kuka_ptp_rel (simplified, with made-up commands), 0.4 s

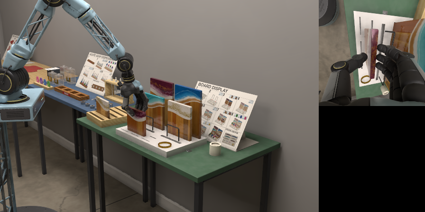R joints 19 28 19 117 3 27 -41, 681 6 160, 18 17 -97, 80 54 24, 24, tips 0 -25 176, 30 22 178, 0 22 178, -30 23 178. Torso joints 528. Base. Camera 595 -2060 812, 10 95 -29, 99 -10 0

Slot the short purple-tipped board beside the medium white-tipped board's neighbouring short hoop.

PTP_REL {A1 0.00, A2 0.08, A3 -0.01, A4 0.03, A5 -0.01, A6 -0.12, A7 -0.01}
GRIP(16.4)
SET_thumb({thumb_x 0.0, thumb_y 3.9, thumb_z -0.1})
SET_index({index_x 0.0, index_y -5.4, index_z 0.1})
SET_middle({middle_x 0.0, middle_y -4.0, middle_z 0.3})
SET_ring({ring_x 0.0, ring_y -5.0, ring_z 0.1})
